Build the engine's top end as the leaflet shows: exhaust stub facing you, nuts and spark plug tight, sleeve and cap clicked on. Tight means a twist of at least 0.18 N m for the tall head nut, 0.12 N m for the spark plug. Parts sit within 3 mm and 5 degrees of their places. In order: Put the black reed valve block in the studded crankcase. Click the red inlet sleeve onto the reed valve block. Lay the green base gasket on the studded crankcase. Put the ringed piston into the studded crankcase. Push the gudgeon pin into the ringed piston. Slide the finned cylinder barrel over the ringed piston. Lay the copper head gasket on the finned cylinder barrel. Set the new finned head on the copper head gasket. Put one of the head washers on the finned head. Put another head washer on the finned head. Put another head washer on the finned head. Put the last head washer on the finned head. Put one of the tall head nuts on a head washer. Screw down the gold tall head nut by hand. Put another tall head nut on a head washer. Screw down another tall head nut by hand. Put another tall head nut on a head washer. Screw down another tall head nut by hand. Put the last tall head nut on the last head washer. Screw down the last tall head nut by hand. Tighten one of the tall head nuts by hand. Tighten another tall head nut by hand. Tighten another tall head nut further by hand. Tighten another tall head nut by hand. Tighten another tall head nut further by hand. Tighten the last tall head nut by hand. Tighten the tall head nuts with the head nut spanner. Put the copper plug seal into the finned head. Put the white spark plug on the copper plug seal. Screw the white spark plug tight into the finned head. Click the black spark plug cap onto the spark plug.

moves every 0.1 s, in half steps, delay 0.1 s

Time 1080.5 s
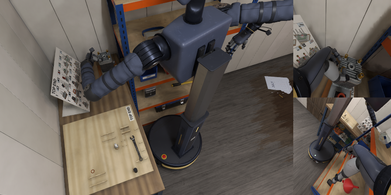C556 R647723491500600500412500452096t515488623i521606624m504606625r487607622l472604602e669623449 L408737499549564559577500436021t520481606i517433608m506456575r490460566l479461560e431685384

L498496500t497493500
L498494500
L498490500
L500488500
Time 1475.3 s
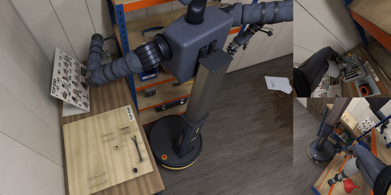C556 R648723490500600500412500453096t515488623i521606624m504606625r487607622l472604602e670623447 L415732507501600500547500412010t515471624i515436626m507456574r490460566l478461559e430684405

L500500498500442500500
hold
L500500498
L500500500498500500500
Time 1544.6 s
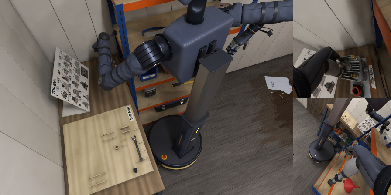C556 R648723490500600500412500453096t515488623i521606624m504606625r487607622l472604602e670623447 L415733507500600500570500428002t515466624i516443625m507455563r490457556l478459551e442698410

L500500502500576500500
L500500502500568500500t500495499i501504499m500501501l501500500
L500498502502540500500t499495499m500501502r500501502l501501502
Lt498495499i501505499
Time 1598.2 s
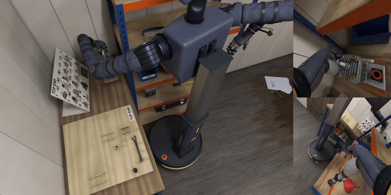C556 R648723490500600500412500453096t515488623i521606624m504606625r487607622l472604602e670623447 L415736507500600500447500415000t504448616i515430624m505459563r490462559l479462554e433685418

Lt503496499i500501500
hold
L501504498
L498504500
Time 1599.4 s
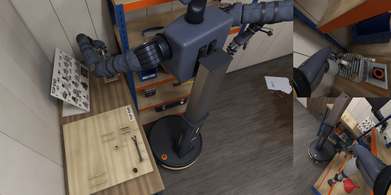C556 R648723490500600500412500453096t515488623i521606624m504606625r487607622l472604602e670623447 L413736508500600500447500415000t506448617i518430624m505458563r490462559l479462554e433684420

Li502500501
Lt499519506
Lt498525506i501500500
hold
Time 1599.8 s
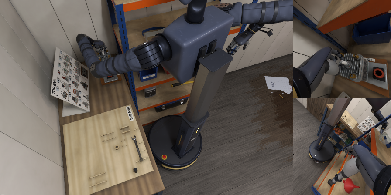C556 R648723490500600500412500453096t515488623i521606624m504606625r487607622l472604602e670623447 L413736508500600500447500415000t506457620i520430625m505459564r490462559l479462554e433684420

hold
hold
hold
hold
hold
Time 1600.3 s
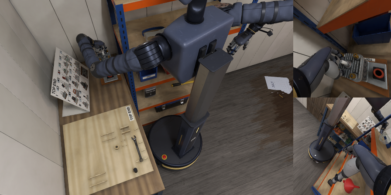C556 R648723490500600500412500453096t515488623i521606624m504606625r487607622l472604602e670623447 L413736508500600500447500415013t504473623i521430625m505459564r490462559l479462554e433684420

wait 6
Le507510504
Le517522510
Le519524512
Le519520512
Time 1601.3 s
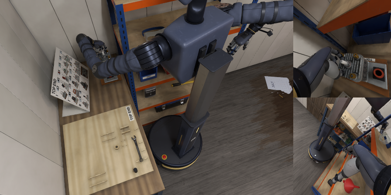C556 R648723490500600500412500453096t515488623i521606624m504606625r487607622l472604602e670623447 L413736508500600500447500415013t504473623i521430625m505459564r490462559l479462554e435686421

hold
hold
hold
hold
L500468500
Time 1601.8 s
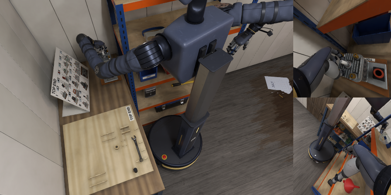C556 R649723490500600500412500453096t515488623i521606624m504606625r487607622l472604602e670623447 L413736508500600500447500415013t504473623i521430625m505459564r490462559l479462554e438689423

L500434498
L504420491500494500500
L512426474498488500500
L526452443498484500500
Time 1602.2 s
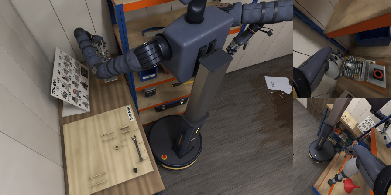C556 R648723490500600500412500453096t515488623i521606624m504606625r487607622l472604602e670623447 L413723507500600500449500414013t504473623i521430625m505459564r490462559l479462554e435687421

L535480414500484500500
L540496400500488498500
L538500399500490498500
L536502399500492498500e514506386
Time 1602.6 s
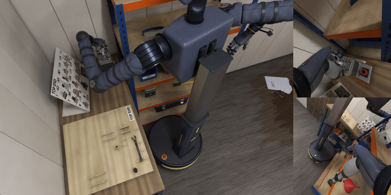C556 R648723490500600500412500453096t515488623i521606624m504606625r487607622l472604602e670623447 L421718489499600500459499409013t504473623i521430625m505459564r490462559l479462554e434690400

L534504398500494498500
L532506398500496498500
L529506397500496498500
L527506395500496500500e531464386
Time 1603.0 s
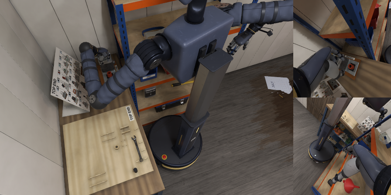C556 R649723490500600500412500453096t515488623i521606624m504606625r487607622l472604602e670623447 L429719467500600500463500407013t504473623i521430625m505459564r490462559l479462554e438689375

L527506395500496500500e543468393
L525506398498496499500e557478402
L523506398498496499500e574494415
L521508396498496499500
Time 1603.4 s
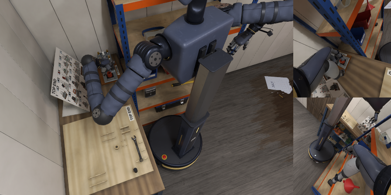C556 R648723490500600500412500453096t515488623i521606624m504606625r487607622l472604602e670623447 L435720444500600500466500406013t504473623i521430625m505459564r490462559l479462554e448682351

L518510393498496500500
L518512393498494500500
L518512393498494499500
L516512394500494498500
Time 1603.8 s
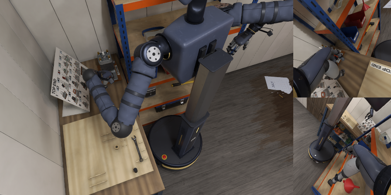C556 R648723490500600500412500453096t515488623i521606624m504606625r487607622l472604602e670623447 L439722421499600500470500405013t504473623i521430625m505459564r490462559l479462554e470683336

L514512394500494500500e615520483
L516516394498494500500e617542507
L517518395498492499500e603530511
L517518395498492499500e590520514
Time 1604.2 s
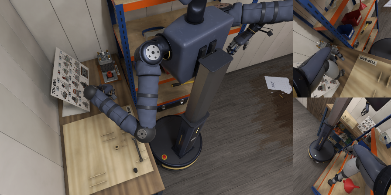C556 R649723490500600500412500453096t515488623i521606624m504606625r487607622l472604602e670623447 L443724398499600500474500403013t504473623i521430625m505459564r490462559l479462554e495687332

L518520393500490498500e580508510
L518522395500490498500e570492502
L519522397500488498500
L521524396500488498500
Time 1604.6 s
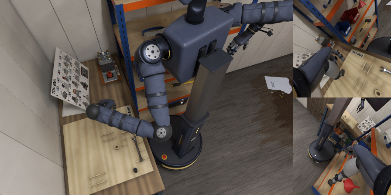C556 R649723490500600500412500453096t515488623i521606624m504606625r487607622l472604602e670623447 L447728376499600500482500402013t504473623i521430625m505459564r490462559l479462554e513688334

L523526398498486500500
L526526399498484500500
L528528401500482500500
L531530402500482498500
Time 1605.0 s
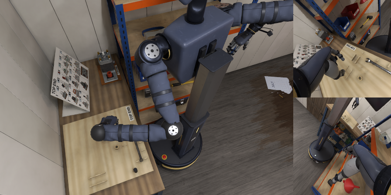C556 R649723490500600500412500453096t515488623i521606624m504606625r487607622l472604602e670623447 L453733353500600500493500400013t504473623i521430625m505459564r490462559l479462554e524684334

L533532404498480499500
L538534407498478500500
L541536410498476500500
L545538413498476500500e519506512
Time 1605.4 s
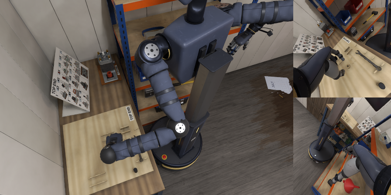C556 R648723490500600500412500453096t515488623i521606624m504606625r487607622l472604602e670623447 L461741333500600500509500400013t504473623i521430625m505459564r490462559l479462554e530682335

L548540417498474500500e511524520
L547540429500474500500e509524521
L544538442500476498500e507512513
L535534457498480499500
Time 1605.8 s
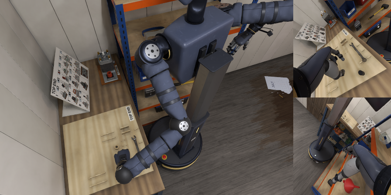C556 R649723490500600500412500453096t515488623i521606624m504606625r487607622l472604602e670623447 L471749316500600501528501404013t504473623i521430625m505459564r490462559l479462554e533685339

L528528469498484500500
L515516484
L505504497
hold
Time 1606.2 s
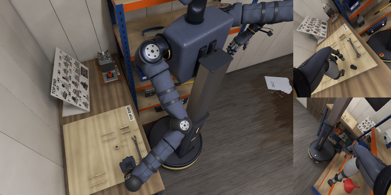C556 R649723490500600500412500453096t515488623i521606624m504606625r487607622l472604602e670623447 L476754310499600500537500407013t504473623i521430625m505459564r490462559l479462554e534686340

hold
hold
Lt501504501i501495501m500501504
Lt503516503i501485503m500499526r500500501l500500501
Lt507525503i502472501m500474553r500500502l500500502
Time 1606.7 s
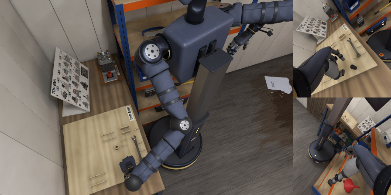C556 R648723490500600500412500453096t515488623i521606624m504606625r487607622l472604602e670623447 L476754311500600500537500407014t504474623i521429625m505460565r490462559l479462554e534686340

Lt508532499i502473498m501441553r500499505
Lt508523497i502484497r500499504l500499504
Lt504514497i501492497m501466507
Lm500483500r500499501l500499503
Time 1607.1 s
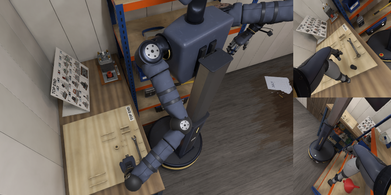C556 R649723490500600500412500453096t515488623i521606624m504606625r487607622l472604602e670623447 L476754311500600499537500407078t512503625i523399626m506421624r490461563l479462556e534686340

Lm500490500r500499501
Lm500494500r500499501
Lr500499501
hold
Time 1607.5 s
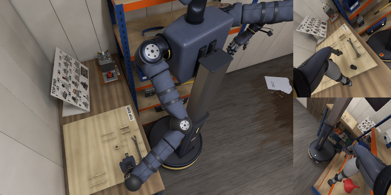C556 R649723490500600500412500453096t515488623i521606624m504606625r487607622l472604602e670623447 L476754311500600500537500407096t515512623i523398626m506394626r490460565l479461560e534686340

L500504500t500489502i500503500m500505500
L502518500t500483502i500509500m500512500
L504530501500502500500t500485501m500511500
L505536503t500489500i500505498m500511500
L505538503500504498500t500490500i500507499m500512500
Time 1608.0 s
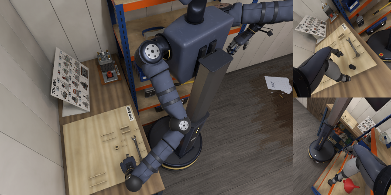C556 R649723490500600500412500453096t515488623i521606624m504606625r487607622l472604602e670623447 L477756311500600500537500407080t515499625i523406627m506403626r490460566l479461560e533687340

L503540503t500487500i500511500m500512500
L500540502i500512500m500512500
L502540500t500497500i500510500m500505500
L502538500500500500500t500498500i500505500m500505500
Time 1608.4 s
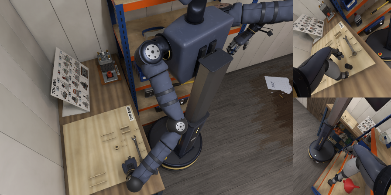C556 R649723490500600500412500453096t515488623i521606624m504606625r487607622l472604602e670623447 L477766311500600500535500406050t515484625i523419626m506419626r490460566l479461560e530690341

L500532502i500501500m500502500
L498522500t501484497i500507499m500509498r500500499l500500498
L500512500t500498500i500502500m500502500r500500501l500501500
Lt500503500r500500501
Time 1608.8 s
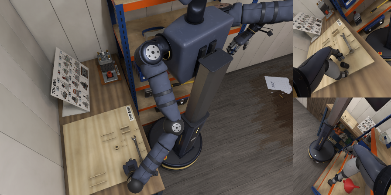C556 R649723490500600500412500453096t515488623i521606624m504606625r487607622l472604602e670623447 L478773311500600500535500406038t515479624i523425625m506425625r490460565l479461559e526692341

Ll500500501
Li500498500
hold
hold
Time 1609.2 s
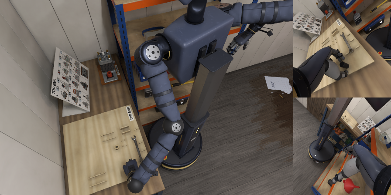C556 R649723490500600500412500453096t515488623i521606624m504606625r487607622l472604602e670623447 L478773311500600500535500406041t515481624i523425625m506425626r490460566l478461560e526693342

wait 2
Lt500495500i500505500m500505500
hold
Lt500495500i500505500m500506500
Lt500496500i500505500m500505500
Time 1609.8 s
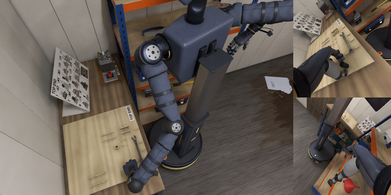C556 R649723490500600500412500453096t515488623i521606624m504606625r487607622l472604602e670623447 L478773311500600500535500406033t515477624i523429625m506430626r490460566l478461560e526693342

Lt500496500i500505500m500505500
Lt500496500i500505500m500506500
Lt500496500i500505500m500506500
Lt500496500i500505500m500506500
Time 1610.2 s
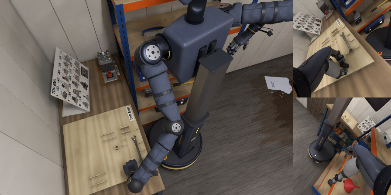C556 R649723490500600500412500453096t515488623i521606624m504606625r487607622l472604602e670623447 L478773311500600500535500406022t515473624i523435625m506437626r490460566l478461560e526693342

Lt500496500i500505500m500506500
Lt500498500i500505500m500503500
Lt500501500i500506500m500500499
Lt500492498i500503499m500505498r500500499l501500499
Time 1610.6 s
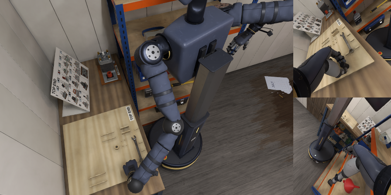C556 R649723490500600500412500453096t515488623i521606624m504606625r487607622l472604602e670623447 L478773311500600500535500406016t515471625i524440626m506441626r490460566l478461560e526693342

Lt502480494i499507497m500510496r500500497l501500497
Lt502477492i498508496m500510495
Lt502478493i498509496m499511495r500500497l501500497
L500498500i498510496r500500497l501500497
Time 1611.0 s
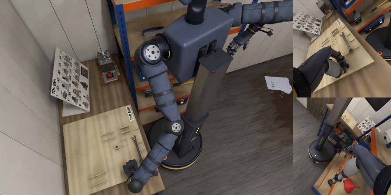C556 R649723490500600500412500453096t515488623i521606624m504606625r487607622l472604602e670623447 L478773311500600500535500406013t515469624i524441625m507442625r490460564l479461557e526693342

L498494500t502480493r500500497
L500490500r500500497l500500498
L500486500
L499476502500502500500r500499497l500500498
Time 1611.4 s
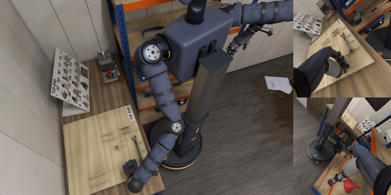C556 R648723490500600500412500453096t515488623i521606624m504606625r487607622l472604602e670623447 L478772311500600500535500406012t515469624i524441625m505443625r490460560l479461554e527692341

L494456512500504500500
L490438527500510500500
L482434554502518500500t502479493r499499498l500499499
L474438574502526500500t502476492i498512496m500512495
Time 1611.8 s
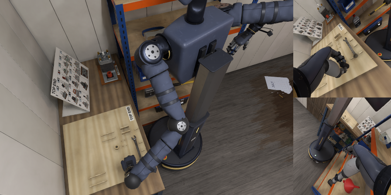C556 R649723490500600500412500453096t515488623i521606624m504606625r487607622l472604602e670623447 L476761315500600499529499404012t515469624i524441625m505443625r491459558l479461552e532689341

L469446587500530500500t503474490i498513495m500513493l500499499
L468452590500530500500t503472489i497514495m500514493r500499499l500499499
L466454590502530500500
L466456590502530500500r500499499l500499500
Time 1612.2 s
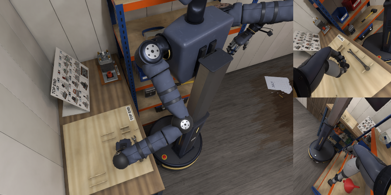C556 R649723490500600500412500453096t515488623i521606624m504606625r487607622l472604602e670623447 L469750334500600499508499400012t516468624i524441625m507442626r490458556l478459551e536688342

L464458593502528500500
L464458593502528500500e470514495
L464458593502526500500
L464458591502526501500
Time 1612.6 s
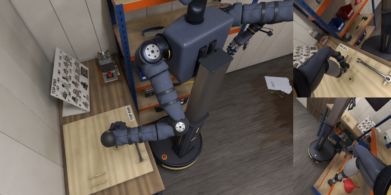C556 R649723490500600500412500453096t515488623i521606624m504606625r487607622l472604602e670623447 L461740354501600499486499401012t516468624i523440625m507442626r490457556l478458551e531689341

L464458593502524500500
L464458593502522500500
L462460593502520500500
L462460593502518500500
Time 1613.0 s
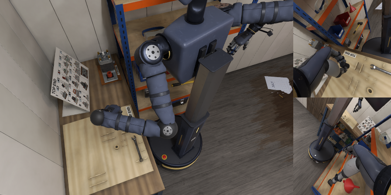C556 R649723490500600500412500453096t515488623i521606624m504606625r487607622l472604602e670623447 L453731375500600500468500405012t516468624i523440625m507442626r490457556l478458551e519692338

L464462593500516500500
L464462593500514502500e404494492
L465464595502510501500e399490497
L465464595502506500500
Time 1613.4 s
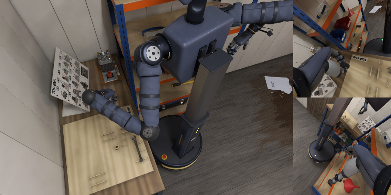C556 R648723490500600500412500453096t515488623i521606624m504606625r487607622l472604602e670623447 L445723395500600499457499410012t516468624i523440625m507442626r490457556l478458551e499693337

L465466597502504500500
L466468598m498515492
L466472598502496500500
L468476598502492500500
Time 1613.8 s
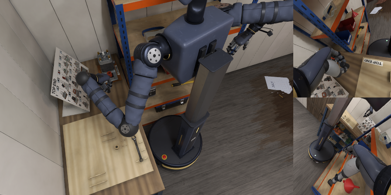C556 R648723490500600500412500453096t515488623i521606624m504606625r487607622l472604602e670623447 L438716413500600499455500411012t516468624i523440625m506442626r490457556l478458551e476693341

R500500500 L470478600502490501500
L470480601502486501500
L471484603502482501500
L471488603502480501500e437494564
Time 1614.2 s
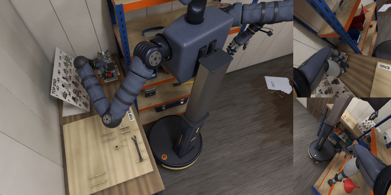C556 R648723490500600500412500453096t515488623i521606624m504606625r487607622l472604602e670623447 L431711438501600499463500407011t516468624i523440626m504443625r490457556l478458551e456691351

L473492605502476501500t501473489e445500572
L474496607502474500500e455506578
L476500606502472500500e465514586
L478502608502472501500e478522591
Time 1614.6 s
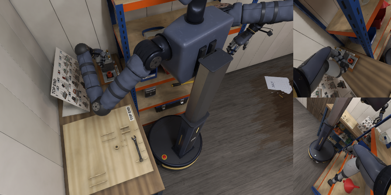C556 R648723490500600500412500453096t515488623i521606624m504606625r487607622l472604602e670623447 L424710460501600499480499402011t516468624i523440626m504443625r490457556l478458551e443690367

L480506607502470501500e487526595
L480510607502468501500
L482514607502468501500
L483516603502470501500
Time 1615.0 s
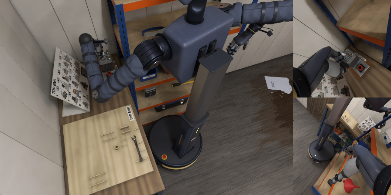C556 R648723490500600500412500453096t515488623i521606624m504606625r487607622l472604602e670623447 L419711483501600499503499400011t516468624i523440626m504443625r490457556l478458551e438694387

L487518593502472501500
L490520580502474501500t500473489i498515494
L493522565502480501500
L494520546502486501500
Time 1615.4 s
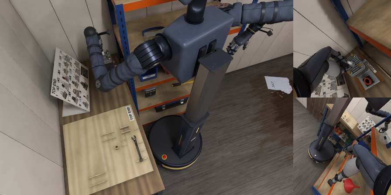C556 R648723490500600500412500453096t515488623i521606624m504606625r487607622l472604602e670623447 L416715502501600500523500403011t515468624i523440625m504443625r490457556l478458551e440696406

L499512523
Lt500478492i499512496m501512494
L500500500t499481494i499510496m501510495
hold
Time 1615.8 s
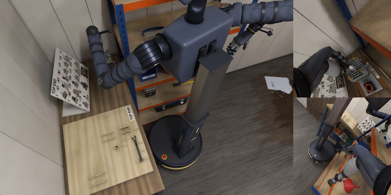C556 R648723490500600500412500453096t515488623i521606624m504606625r487607622l472604602e670623447 L415717506500600500527500404011t515468624i524441625m505443625r490457556l478458551e441697411

hold
L500500502t501480493
hold
hold
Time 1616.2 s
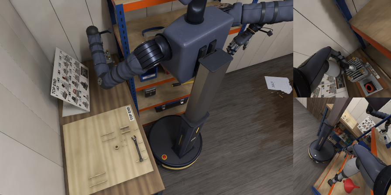C556 R648723490500600500412500453096t515488623i521606624m504606625r487607622l472604602e670623447 L415717506500600501527501404012t513469624i524442625m505443625r490457556l478458551e441697411

hold
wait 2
L500504500
L500508502t503479493i498508497
L500510502
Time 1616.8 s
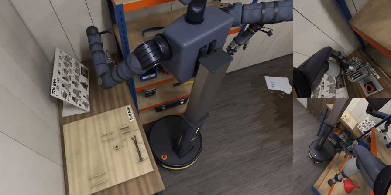C556 R648723490500600500412500453096t515488623i521606624m504606625r487607622l472604602e670623447 L415717506500600501527501404012t513469624i524442625m505443625r490457556l478458551e441697411

L500512500
L500512500
L500512500
L500512500
